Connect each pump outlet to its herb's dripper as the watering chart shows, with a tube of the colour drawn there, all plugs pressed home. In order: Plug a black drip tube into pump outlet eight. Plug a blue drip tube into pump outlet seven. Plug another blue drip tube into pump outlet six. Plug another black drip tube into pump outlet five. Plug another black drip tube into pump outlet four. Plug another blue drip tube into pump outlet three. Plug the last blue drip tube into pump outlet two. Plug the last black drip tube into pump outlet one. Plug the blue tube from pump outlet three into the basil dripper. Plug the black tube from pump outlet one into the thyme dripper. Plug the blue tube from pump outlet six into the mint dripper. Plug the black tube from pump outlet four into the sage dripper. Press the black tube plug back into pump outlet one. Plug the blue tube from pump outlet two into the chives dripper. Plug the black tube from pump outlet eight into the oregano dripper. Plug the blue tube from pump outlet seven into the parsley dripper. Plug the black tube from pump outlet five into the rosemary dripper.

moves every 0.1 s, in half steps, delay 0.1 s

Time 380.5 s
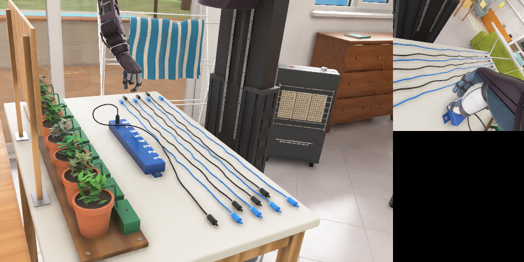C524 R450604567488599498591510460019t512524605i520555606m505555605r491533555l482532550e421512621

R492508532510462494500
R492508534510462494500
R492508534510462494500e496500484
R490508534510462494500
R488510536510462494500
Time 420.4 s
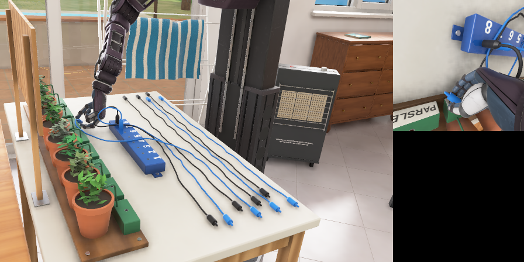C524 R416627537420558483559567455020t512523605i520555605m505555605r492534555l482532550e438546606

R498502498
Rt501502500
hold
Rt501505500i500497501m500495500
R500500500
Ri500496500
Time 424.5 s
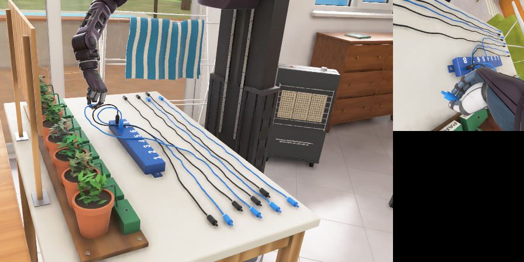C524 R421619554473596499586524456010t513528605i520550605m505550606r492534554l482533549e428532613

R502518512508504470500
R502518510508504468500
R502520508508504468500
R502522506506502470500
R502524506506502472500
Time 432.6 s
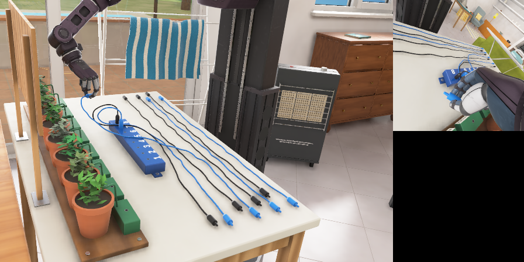C524 R419607552498600502591502458008t512529604i520549605m505550605r491536548l482535543e425529605

R512436476480514530500t504527487r500500499
R516446472478514532500t504524490i497490496m497487494
R520456470478512532500t503515495i498494498m501490496l500501500
R524464470478512532500t503514495m502491496
R526472470476514530500t503513496i499495498m501492496
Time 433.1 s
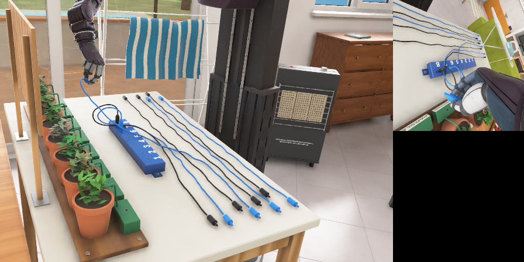C524 R422593545470595487583518447008t511529604i519549605m504550606r492536547l482535543e423519619

R530478472476514530500t502512496
R532484472476512530500m500493496
R532488472474512528500t501513495
R534492472474514528500t502517493i499492497m500491495
R536496474474516528500t503522491i499490496m500488494
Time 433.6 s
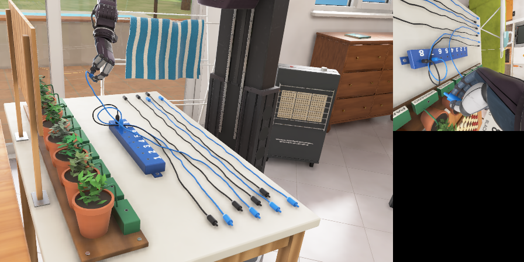C524 R429588537444578472569525432009t511528604i519549605m505550605r491536547l482536543e427524625

R538498476472516528500t504529486i498486494m499485492
R538502476472516528500t504531484i497485493m499483491
R540506478472518528500
R544510478472518528500t504522488i498491496m503488494e562578498
R548514480472520528500t504512494i499493497m501495498
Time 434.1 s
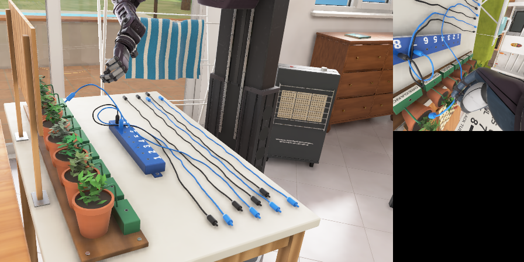C524 R438588532424555466552521417000t512542599i519544603m503541601r491536547l482536543e439541626

R550522480472520526500t500487505i501505502m502508504r500498506l501498505
R554530482472520526500
R554542482474520526500m501507503
R546546486478518522500t500494502m501503501
R526530492r500500502l500500501
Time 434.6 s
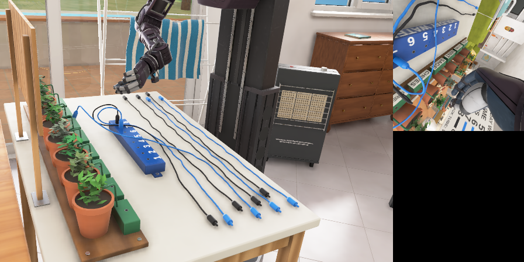C524 R449594528411533470535510407005t512531604i520548605m505549605r492534553l482534547e458557624

Rl500500501
Rr500500502l500500501
R500500498500500500500l500500501
Rr500500501l500500501
hold
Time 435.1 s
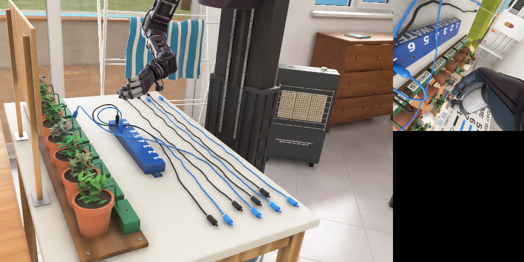C524 R451596527409529471532508406007t512530604i520548605m505549605r492534555l482533549e464561623

hold
hold
hold
Rl500499501
hold
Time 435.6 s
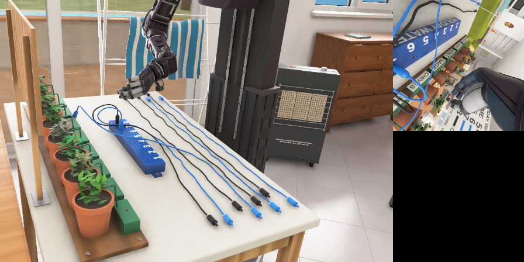C524 R451596527409529471532508406007t513530604i520548605m505549605r492534555l482533549e465561623

hold
hold
hold
hold
hold
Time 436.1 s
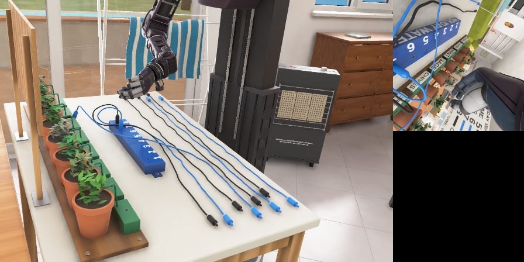C524 R451596527409529471532508406007t513530604i520548605m505549605r492534555l482532550e465561623

hold
hold
hold
hold
hold
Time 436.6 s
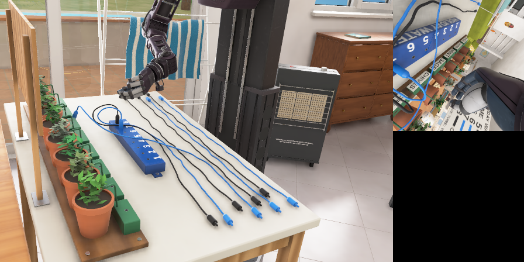C524 R451596527409529471532508406007t513530604i520548605m505549605r492534555l482532550e465561623

hold
hold
hold
hold
R498500502t500498500i500502500m500502500
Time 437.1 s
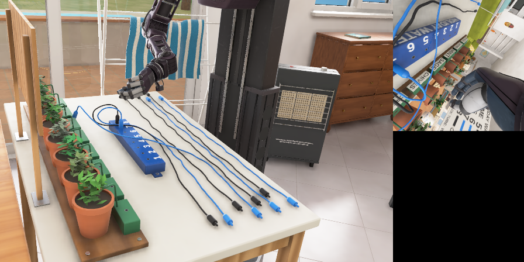C524 R451596527409529471532508406007t513530604i520548605m505549605r492534555l482532550e465561623

R486500516500496502500t500494500i500506500m500506500
R472500530502492506500
R458500540504482512500
R448500540504474516500
R442500528506470520500
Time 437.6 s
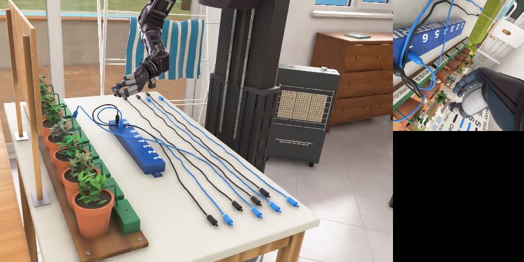C524 R444596533410524464540511409018t512524604i520554605m506555605r492534555l482532550e460556628

R440500514508468520500
R444500506508466520500
R448500508510466520500
R452502514512466518500
R454502520512466516500
